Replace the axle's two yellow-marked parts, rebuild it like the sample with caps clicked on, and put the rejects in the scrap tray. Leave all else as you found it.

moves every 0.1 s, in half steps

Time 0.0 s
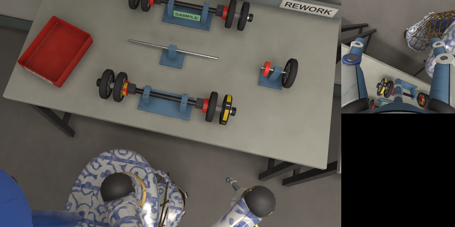C573 R551769258500600500402501518142t500418647i571541647m429541647e485720213

hold
Re508514492
Re522536480
Re534552474
Re538558476
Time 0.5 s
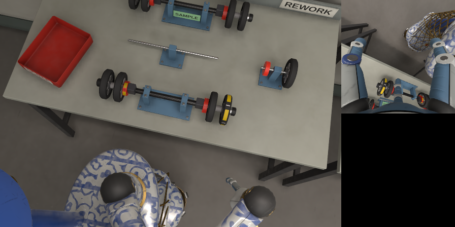C573 R551769258501600500402501518142t500418647i571541647m429541647e489727209

Re530544486
hold
hold
hold
B500498500
B500493500
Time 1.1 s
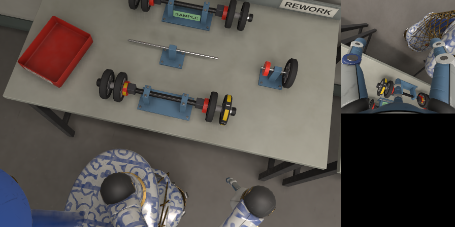C573 R551769258501600500402501518142t500418647i571541647m429541647e493732207

B501486500
B501479499
B501472499
B502465499
B502460500
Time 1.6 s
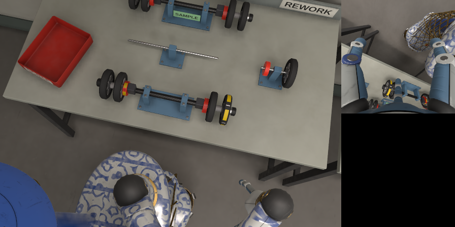C573 R564769256501600500402501518142t500418647i571541647m429541647e505732206

B502456499
B502452499
B502450499
B503449499
B503449499
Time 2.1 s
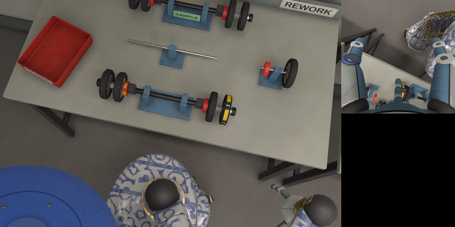C573 R587770253500600500402500518142t500418647i571541647m429541647e531732202

B502451499
B502453499
B502456499
B502460499
B502465500
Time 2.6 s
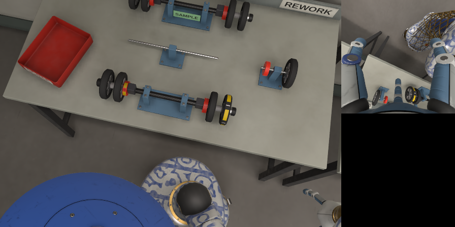C573 R612769249500600500402500518142t500418647i571541647m429541647e555732198

B501471500
B501478500
B501485499
hold
hold
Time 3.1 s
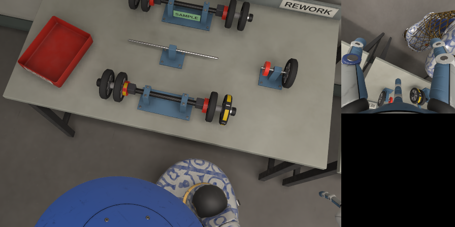C573 R625770247500600500402500519142t500418647i571541647m429541647e565732197

hold
hold
hold
hold
R490504516t500504500i497498500m503498500e492484506
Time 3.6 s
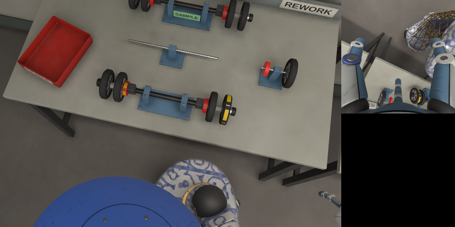C573 R625769247500600500402500519142t500418647i571541647m429541647e565732197

R480512536t500509500i492495500m508495500e484470512
R468520560t500512500i490494500m510494500e492472516
R460524578t500510500i491495500m509495500
R458526584498502506500t500508500i491495500m509495500
R460526582498506514500t500506500i491495500m509495500
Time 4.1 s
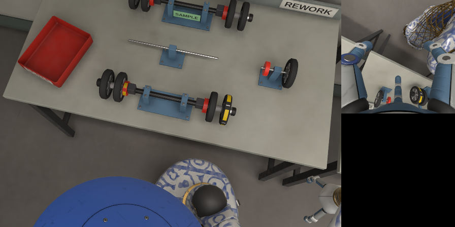C573 R616775263499600498402499519120t500432647i559534647m441534647e565725202

R466522572496512520500t500505500i491495500m509495500
R472518560492514526500t500506500i491495500m509495500
R476518554492516530500t500507500i491495500m509495500
R478518552492518532500t500507500i490495500m510495500
R478516550490518532500t500508500i490494500m510495500
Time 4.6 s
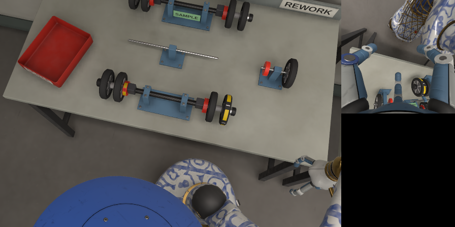C573 R608780278478597493407481531096t500441647i547527647m453527647e577721216

R478516550490516532500t500508500i490494500m510494500
R478518550492516532500t500508500i490494500m510494500
R478518548492516530500t500508500i489494500m510493500
R478518550490516530500t500509500i489494500m511494500
R480518550490518532500t500512500i495497500m505497500
